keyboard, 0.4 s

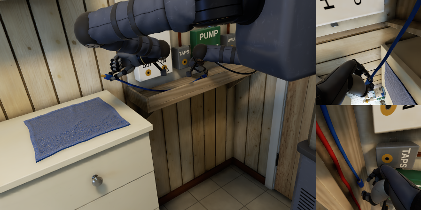R 187 436 1231, 53 72 45, -61 -4 79, 17, tips 15 24 124, 15 69 125, 6 43 74, -10 40 66, -21 39 59. L -215 315 930, -79 44 -42, 50 8 -86, 7, tips 15 -32 124, 15 -63 125, 7 -45 63, -10 -43 56, -22 -42 51. Base. Camera 482, -4 44 90, 99 10 0

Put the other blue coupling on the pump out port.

R> a1 f29 w10 q2 x5 thumb 0 3 0 index 0 -4 0 L> r1 x7
